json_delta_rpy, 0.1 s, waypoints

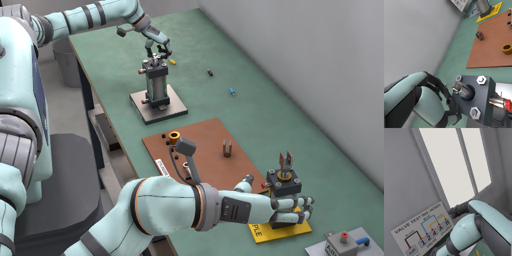R 410 -418 491, 72 57 -39, 63 -77 4, 81, tips 13 -10 103, 18 89 104, 3 90 105. L 408 540 166, 1 0 -100, -91 42 -1, 4, tips 18 -26 90, 17 -48 91, 6 -38 59. Base. Camera 161 -938 1066, 18 76 -62, 97 -25 -3

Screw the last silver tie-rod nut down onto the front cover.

{"right": {"position": {"x": -0.1, "y": 0.0, "z": 0.0}, "rotation": {"roll": 0.0, "pitch": -0.1, "yaw": 0.0}}, "left": {"position": {"x": -0.2, "y": -0.2, "z": -0.4}, "rotation": {"roll": 0.0, "pitch": 0.2, "yaw": 0.1}, "grip": 0.00, "thumb": {"thumb_x": -3.2, "thumb_y": -8.0, "thumb_z": -2.9}, "index": {"index_x": 0.5, "index_y": 7.3, "index_z": -3.5}, "middle": {"middle_x": 0.0, "middle_y": 0.0, "middle_z": 0.1}}}
